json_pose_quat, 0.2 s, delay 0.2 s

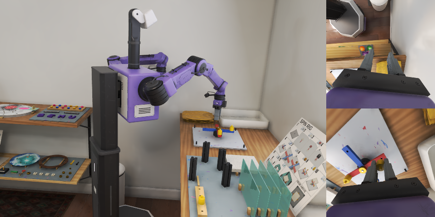R 605 -46 113, 0 0 -100, 80 60 0, 22. L 389 346 230, 0 0 -100, 71 70 0, 40. Base. Camera -494 -1383 666, 45 85 -29, 89 -45 5
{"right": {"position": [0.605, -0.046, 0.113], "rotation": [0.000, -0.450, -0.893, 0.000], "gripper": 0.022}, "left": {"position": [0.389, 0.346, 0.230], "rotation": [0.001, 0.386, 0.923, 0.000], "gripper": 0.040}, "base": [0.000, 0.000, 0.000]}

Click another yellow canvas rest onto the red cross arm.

{"right": {"position": [0.605, -0.045, 0.109], "rotation": [-0.001, -0.448, -0.894, -0.001], "gripper": 0.000}, "left": {"rotation": [0.001, 0.386, 0.923, 0.001]}}
